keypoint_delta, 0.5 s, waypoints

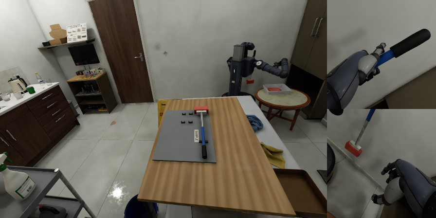R 1540 915 2221, 0 99 10, -3 -10 99, 41, tips 15 8 124, 15 85 125, 7 43 74, -10 40 66, -21 39 60. L 1412 778 2491, 96 -28 -2, 1 11 -99, 0, tips 64 -97 78, 22 -39 61, 6 -39 52, -12 -37 47, -28 -35 53. Base. Camera 1583, -7 51 86, 99 14 0

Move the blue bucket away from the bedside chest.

R500500500500500496500499504t500500500i500500500m500501499r500501500l501500499 L500499500500501500500501500t500501501i500498497m500495500r500497499l500498497 B500500467
